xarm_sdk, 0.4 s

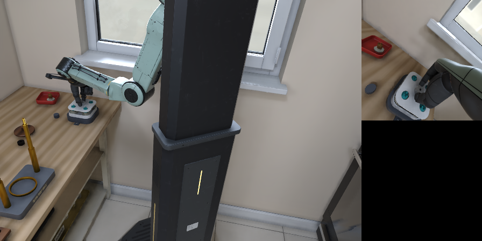R 562 252 89, 0 0 -100, 83 -56 0, 11, tips 19 35 148, 21 75 150, 9 54 75, -14 52 67. Base. Camera -738 393 841, 73 -39 -56, -43 -90 8
arm.set_servo_cartesian([561.9, 251.9, 88.7, -180.0, 0.1, 55.9])
arm.set_gripper_position(81)
arm.move_thumb(19.4, 34.6, 148.3)
arm.move_index(20.9, 75.3, 149.7)
arm.move_middle(8.6, 53.9, 75.5)
arm.move_ring(-13.8, 52.1, 67.1)
base.move(0.0, 0.0, 0.0)

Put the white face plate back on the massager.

arm.set_servo_cartesian([561.9, 252.0, 79.5, -180.0, 0.0, 55.9])
arm.set_gripper_position(0)
arm.move_thumb(21.4, 55.1, 142.4)
arm.move_index(23.5, 57.7, 143.4)
arm.move_middle(8.5, 53.1, 76.1)
arm.move_ring(-13.7, 52.2, 67.1)
